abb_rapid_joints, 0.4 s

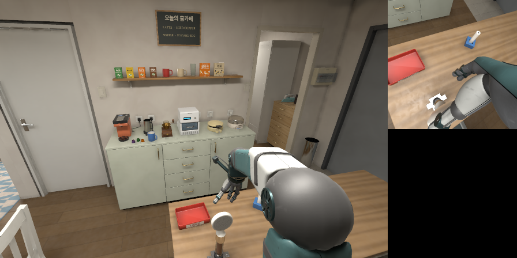R joints 16 12 107 48 51, 528 -96 306, -6 50 -86, 43 -77 -47, 96, tips 15 -12 123, 21 106 124, 4 106 125. Torso joints 748. Base. Camera 30 151 856, 90 -21 -39, -23 -97 0
MoveAbsJ [15.8,11.6,107.4,48.1,50.9], vmax, fine, tool0;
g_MoveTo 96.0;
Set_thumb [15.0,-12.0,123.1];
Set_index [21.2,105.6,124.2];
Set_middle [4.1,106.3,125.3];
Set_torso [747.5];
Set_base [0.0,0.0,0.0];

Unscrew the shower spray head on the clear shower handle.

MoveAbsJ [22.2,10.0,106.8,61.2,72.8], vmax, fine, tool0;
Set_base [-0.1,0.0,0.0];
